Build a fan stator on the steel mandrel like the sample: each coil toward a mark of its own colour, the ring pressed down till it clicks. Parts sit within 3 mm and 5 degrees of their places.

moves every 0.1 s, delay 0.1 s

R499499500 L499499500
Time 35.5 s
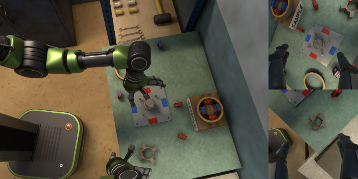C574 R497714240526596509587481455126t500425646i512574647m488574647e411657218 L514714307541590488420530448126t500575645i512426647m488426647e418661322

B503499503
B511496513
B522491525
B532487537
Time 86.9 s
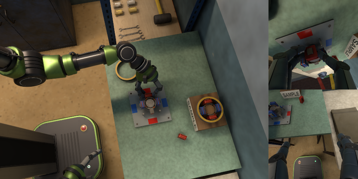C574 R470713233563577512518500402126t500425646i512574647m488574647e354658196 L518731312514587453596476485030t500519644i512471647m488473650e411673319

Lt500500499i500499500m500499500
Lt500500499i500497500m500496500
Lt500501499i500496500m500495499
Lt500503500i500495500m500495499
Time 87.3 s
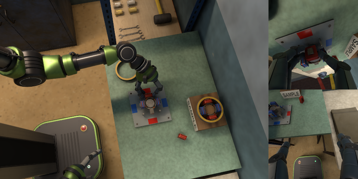C574 R470713233563577512518500402126t500425646i512574647m488574647e354658196 L518731312514587453596477485035t500521644i512469647m488471650e411673319

Lt500507501i500498500m500496498
Lt500507501i500501500m500499498
R505500502500498500500t500508500i500492500m500492500 L499491500i500504500m500502498
R516502506500495500500t500512500i500488500m500488500 L499478500t500503501i500504500
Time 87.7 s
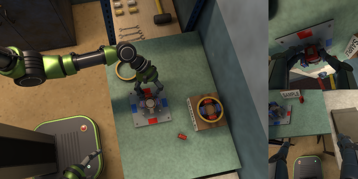C574 R470713233563577512519500402126t500427646i512572647m488572647e354658196 L518730312514587453596476485043t500528645i512468647m488468647e411673319

R531505511499491499500t500511500i500489500m500489500 L492467500
R545508516499488499500t500510499i500490499m500490499 L479463500m500501500
R555510520498485499500t500511500i500489500m500489500 L461467501m500501500
R560511522498484500500t500511500i500489500m500489500 L445474501
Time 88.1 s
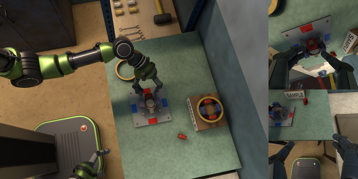C574 R483716238562576518530499405097t500442646i512556647m488556647e368667199 L513720312515587453596476485043t500530645i512470647m488470647e405675317

R562510522498483499500t500512500i500488500m500488500 L433481502
R562510523499482499500t500511500i500489500m500489500 L427486502
R562510522499482499500t500511500i500489500m500489500 L426490502
R562510522499483500500t500511500i500488500m500488500 L428492502
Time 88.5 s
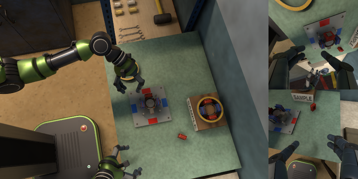C574 R503720245558576529548497412070t500456646i512543647m488543647e393675202 L491715313515587453596476486043t500530645i512470647m488470647e385676312

R560510521498484500500t500502500i500499500m500499500 L435494502
R558509521498485500500t500509499i500493499m500493499 L444495501
R554508520498485499500t500505500i500495500m500495500 L455496501
R550507519499486499500t500508499i500493499m500493499 L467497500
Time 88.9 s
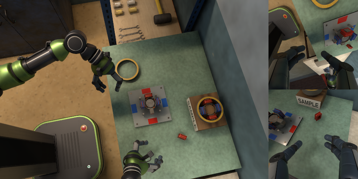C574 R522723252552577537562495422053t500465645i512535646m488535646e418676206 L473713313515587453596476486043t500530645i512470647m488470647e370674304

R546507517499487499500t500501500i500498500m500498500 L478499500
R543507516499488499500 L488499500
R540506515499489500500
R537506514499490500500
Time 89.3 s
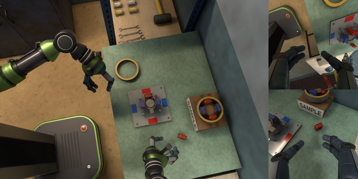C574 R537726258548577543573493432050t500466645i512533646m488533646e438672209 L467712314515587453596476486043t500530645i512470647m488470647e367673301

R533505512499491500500
R529504511499492499500
R524503509499493499500
R519502507499494499500
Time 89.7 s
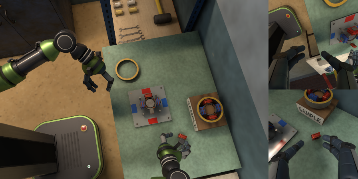C574 R547728262544577547579492439050t500466645i512533646m488533646e453665211 L467712314514587453596476485043t500530645i512470647m488470647e367673301

R514501505499496500500
R510500503
R506500502500498500500
R503500501500499500500
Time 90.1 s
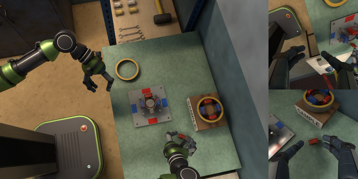C574 R551728264542577548581492442050t500466645i512533646m488533646e460661213 L467712314514587453596476485043t500530645i512470647m488470647e367673301

hold
hold
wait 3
R499498499
hold
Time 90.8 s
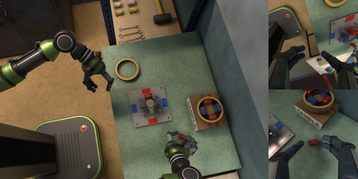C574 R551728264541577548582492443050t500466645i512533646m488533646e460661213 L467712314514587453596476485043t500530645i512470647m488470647e367673301

hold
hold
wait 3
R499509500
R499519500
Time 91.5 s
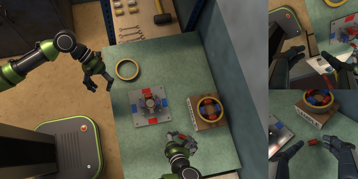C574 R551729264541577548582492443050t500466645i512533646m488533646e460661213 L467712314514587453596476485043t500530645i512470647m488470647e367673301

R499525500500501500500
R499523500
R499519500
R499513500
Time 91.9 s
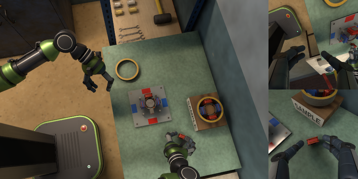C574 R552736264542577548581492442050t500466645i512533646m488533646e464658213 L467712314514587453596476485043t500530645i512470647m488470647e367673301

hold
R499503500
hold
hold
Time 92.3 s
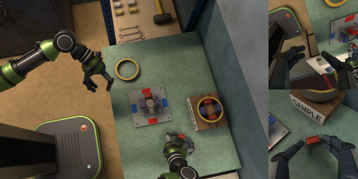C574 R552739264542577548581492442050t500466645i512533646m488533646e465657214 L467712314514587453596476485043t500530645i512470647m488470647e367673301

R499499500
hold
Rt500512500i500492501
hold
Ri500492501
Ri500490500
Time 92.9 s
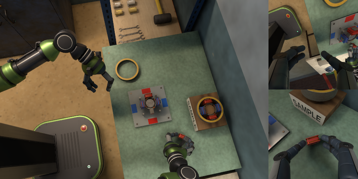C574 R552739264542577548581492442037t500476645i512527647m488533646e465657214 L467712314514587453596476485043t500530645i512470647m488470647e367673301

Ri500490499
Rt500502500i500489499
Rt500503500i500489498
Rt500505499
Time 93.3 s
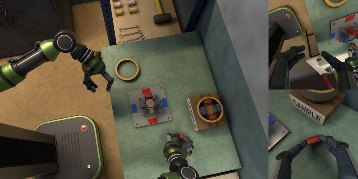C574 R552739264542577548581492442035t500476646i512522648m488533646e465657214 L467712314514587453596476485043t500530645i512470647m488470647e367673301

Rt500508498
Rt500510497
Rt500511497
hold
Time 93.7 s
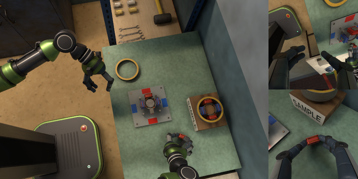C574 R552739264542577548581492442034t500477646i512522649m488533646e465657214 L467712314514587453596476485043t500530645i512470647m488470647e367673301

hold
R499491500
R499483500
R499471500
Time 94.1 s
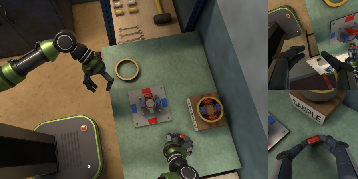C574 R552738264542577548581492442033t500478646i512524649m488533646e464658214 L467712314514587453596476485043t500530645i512470647m488470647e367673301

R498465499
R499470499
hold
hold
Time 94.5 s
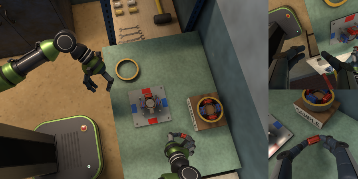C574 R551728264542577548581492442033t500478646i512524649m488533646e460661213 L467712314514587453596476485043t500530645i512470647m488470647e367673301

R499498500
hold
hold
R490498506500496500500
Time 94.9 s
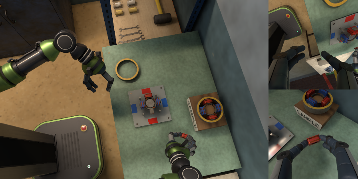C574 R552727264542577548581492442033t500478646i512524649m488533646e460661213 L467712314514587453596476485043t500530645i512470647m488470647e367673301

R480497512500491500500
R468496520500485499500
R459496525500480499500
R454496530501477499500
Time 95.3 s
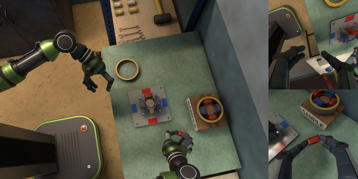C574 R545727268537577552586492450033t500478646i512524649m488533646e456663214 L467712314514587453596476485043t500530645i512470647m488470647e367673301

R452497531501476500500
R453499531501477500500
R455501528500478501500
R461506524500481501500
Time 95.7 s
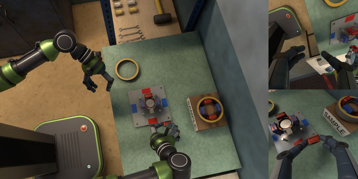C574 R530726278523577560596491474033t500478646i512524649m488533646e452665217 L467712314514587453596476485043t500530645i512470647m488470647e367673301

R469509519500485500500
R480511512501490500500
R489511506
hold
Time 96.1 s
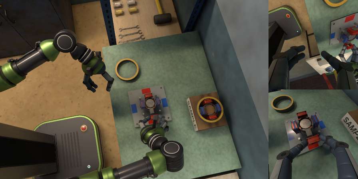C574 R520729284513577563599492490033t500478646i512524649m488533646e451665219 L467712314514587453596476485043t500530645i512470647m488470647e367673301

R498504500
hold
hold
hold
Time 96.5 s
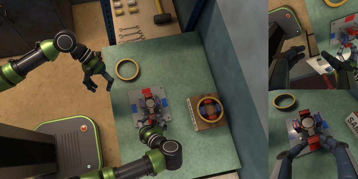C574 R520731284512576563599492491033t500478646i512524649m488533646e452665219 L467712314514587453596476485043t500530645i512470647m488470647e367673301

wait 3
R500499501499501501500
R500500502499502501500
R500500503
R499500503
R499499504
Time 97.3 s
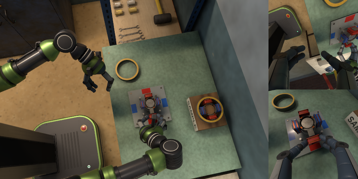C574 R520731285512577563599493490033t500478646i512524649m488533646e452664220 L467712314514587453596476485043t500530645i512470647m488470647e367673301

R499499505
R498499506
R498499506
R498499507
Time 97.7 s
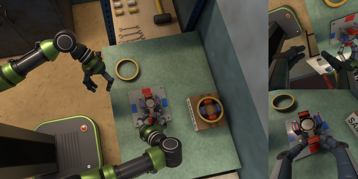C574 R520731287512577562599493489033t500478645i512524649m488533646e452664221 L467712314514587453596476485043t500530645i512470647m488470647e367673301

R498499507
R497499507
R497500507
R498500506
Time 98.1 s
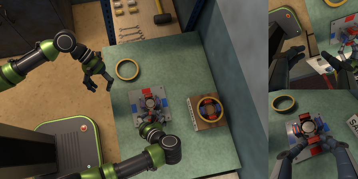C574 R520731289512577562599493489033t500478645i512524649m488533646e452664222 L467712314514587453596476485043t500530645i512470647m488470647e367673301

hold
R499499502
hold
hold
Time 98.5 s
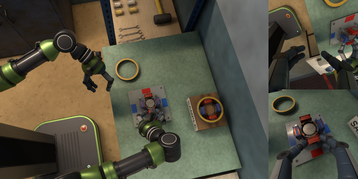C574 R519731290512577562599493489033t500479645i512524649m488533646e453664222 L467712314514587453596476485043t500530645i512470647m488470647e367673301

hold
Rt500499500i500491498
Rt500499500i500497499
Ri500501500m500501500
Rt500499500i500503500m500503500
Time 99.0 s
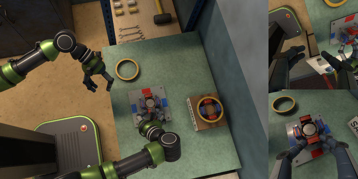C574 R519731290512577562599493489035t500476646i512524649m488533646e453664222 L467712314514587453596476485043t500530645i512470647m488470647e367673301

Rt500498500i500504500m500504500
Rt500496500i500505500m500505500
Rt500490499i500510498m500507500
Rt500491500i500507498m500504500
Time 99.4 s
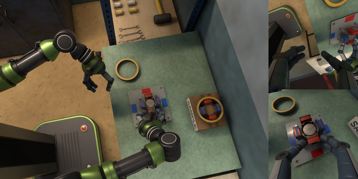C574 R519731290512577562599493489042t500473646i512529649m488537646e453664222 L467712314514587453596476485043t500530645i512470647m488470647e367673301

R499498500t500494500i500504498m500500501 L500500500t500505500i500496500m500496500
R499490500m500496500 L503503504504502499500t500513500i500488500m500488500
R498480499i500499500m500494500 L507506509508505498500t500521500i500480500m500480500
R497471496500502500500m500494500 L512509516514509497500t500525500i500475500m500475500
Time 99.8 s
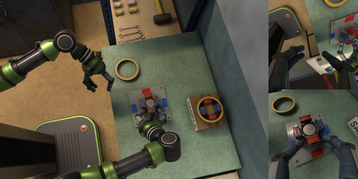C574 R519730291512577562599493489053t500466646i512534647m488538647e452664222 L468713314514588454596476484057t500538646i512464647m488464647e368673301

R494468492500505500500 L516512520517511496500t500527500i500477500m500473500
R490473485501509500500m500498500 L518513523520513495500t500525500i500475500m500475500
R485480479501513500500 L520514524521513494500m500483499
R480487473501516501500 L520514524522514494500t500508499i500489499
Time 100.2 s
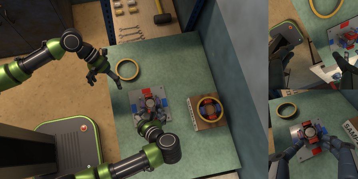C574 R518720288516577562598493483050t500466646i512533647m488533647e444668218 L473717321513594470592477468122t500570646i512432647m488431647e373675305

R477490470501519501500 L520514525522513494500
R476492466501521501500 L519515525522513494500
R475493464502523501500 L519515525521513494500m500499500
R474493463502523501500 L519515524521514494500
